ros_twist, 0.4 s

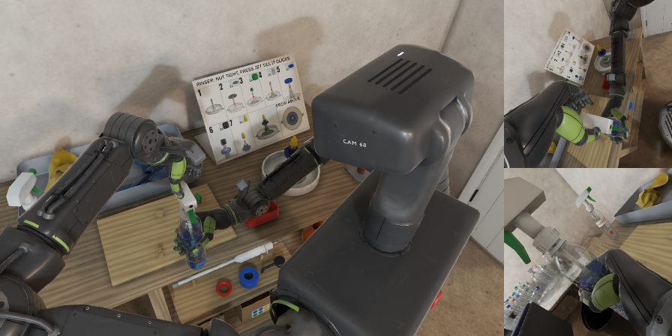R 417 71 944, -34 93 -14, 94 34 -1, 12, tips 15 28 121, 20 60 123, 4 52 124, -12 60 121, -27 87 109. L 419 33 1142, -3 0 -100, -37 93 1, 48, tips 15 -15 124, 21 -78 125, 3 -78 125, -13 -79 122, -28 -81 109. Base. Camera -39 350 1694, 48 -55 -68, -75 -67 1

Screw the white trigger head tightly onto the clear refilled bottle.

right_twist: {linear: {x: 0.001, y: -0.002, z: -0.001}, angular: {x: 0.00, y: 0.00, z: 0.00}}
right_gripper: {position: 0.000}
right_thumb: {thumb_x: 0.000, thumb_y: 0.000, thumb_z: 0.000}
right_index: {index_x: 0.000, index_y: 0.000, index_z: 0.000}
right_middle: {middle_x: 0.000, middle_y: 0.000, middle_z: 0.000}
right_ring: {ring_x: 0.000, ring_y: 0.000, ring_z: 0.000}
right_little: {little_x: 0.000, little_y: 0.000, little_z: 0.000}
left_twist: {linear: {x: 0.010, y: -0.009, z: -0.001}, angular: {x: 0.01, y: -0.03, z: 1.71}}
left_gripper: {position: 0.049}
left_thumb: {thumb_x: 0.000, thumb_y: 0.000, thumb_z: 0.000}
left_index: {index_x: 0.000, index_y: 0.000, index_z: 0.000}
left_middle: {middle_x: 0.000, middle_y: 0.000, middle_z: 0.000}
left_ring: {ring_x: 0.000, ring_y: 0.000, ring_z: 0.000}
left_little: {little_x: 0.000, little_y: 0.000, little_z: 0.000}
cmd_vel: {linear: {x: 0.000, y: 0.000}, angular: {z: 0.000}}
